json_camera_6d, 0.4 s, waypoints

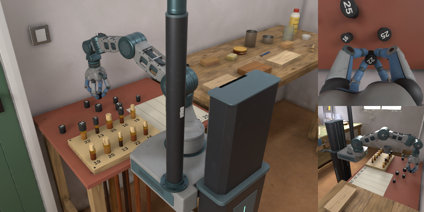R -318 -64 1607, 1 86 52, -99 -5 11, 28, tips 0 -24 157, 24 0 158, 0 22 158, -23 0 157. Base. Camera 827, -2 -86 -51
{"arm": {"position": [-0.318, -0.064, 1.607], "rotation": [-0.116, 0.516, -0.849, -0.993, -0.048, 0.106], "gripper": 0.028, "thumb": [0.000, -0.024, 0.157], "index": [0.024, 0.000, 0.158], "middle": [0.000, 0.022, 0.158], "ring": [-0.023, 0.000, 0.157]}, "base": [0.000, 0.000, 0.000]}

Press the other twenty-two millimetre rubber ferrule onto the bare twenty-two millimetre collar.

{"arm": {"position": [-0.271, -0.062, 1.514], "rotation": [-0.116, 0.513, -0.851, -0.993, -0.047, 0.107], "gripper": 0.010, "thumb": [0.000, -0.003, 0.146], "index": [-0.008, 0.000, 0.138], "middle": [0.000, -0.011, 0.137], "ring": [0.007, 0.000, 0.138]}, "base": [0.000, 0.000, 0.000]}
